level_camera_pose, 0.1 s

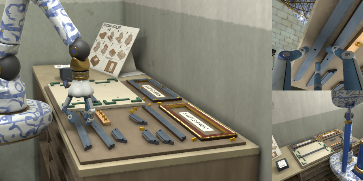R -195 501 1548, 0 100 -1, 97 0 25, 54, tips 0 -36 147, 30 18 146, -30 18 147. Base. Camera 554, 0 25 97, 100 0 0
R451625637500600499597500525054t500500500i500500500m500500500 B500500500

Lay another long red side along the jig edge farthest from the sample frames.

R451626637500600499597500525054i501501501
